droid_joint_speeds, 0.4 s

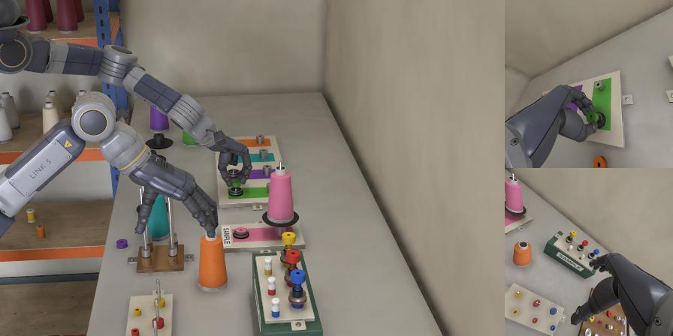R joints 74 65 -52 100 61 -92 7, 478 -406 1087, 0 0 -100, 100 -1 0, 96, tips 15 -12 123, 21 106 124, 4 106 125, -13 107 122, -28 104 102. L joints 30 71 -97 77 32 -75 89, 607 179 890, 3 2 -100, -87 -50 -4, 18, tips 15 -31 123, 23 -64 125, 6 -64 125, -10 -42 56, -22 -42 51. Torso joints 620. Base. Camera 530 -1515 1693, 6 91 -41, 100 -8 -1

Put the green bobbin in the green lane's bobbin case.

[0.00, 0.00, 0.00, 0.00, 0.00, 0.00, 0.00, 0.00, 0.000, 0.000, 0.000, 0.000, 0.000, 0.000, 0.000, 0.000, 0.000, 0.000, 0.000, 0.000, 0.000, 0.000, 0.000, -0.01, -0.05, -0.02, -0.05, -0.05, 0.05, 0.01, 0.96, 0.000, 0.000, 0.000, 0.000, 0.000, 0.000, 0.000, 0.000, 0.000, 0.000, 0.000, 0.000, 0.000, 0.000, 0.000, 0.000, 0.000, 0.000, 0.000]
